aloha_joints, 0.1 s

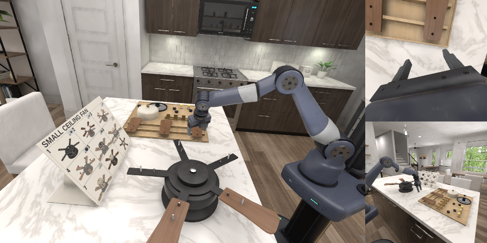R joints 34 52 57 -23 68 62, 509 -402 106, -13 -34 -93, -99 -1 15, 84. Torso joints 560. Base. Camera 926 344 614, -35 -81 -47, -93 37 7
[0.599, 0.912, 0.991, -0.396, 1.178, 1.075, 0.76, 0.560, 0.000, 0.000, 0.000]

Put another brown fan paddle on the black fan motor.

[0.657, 0.963, 1.006, -0.494, 1.096, 1.333, 0.76, 0.560, 0.000, 0.000, 0.000]
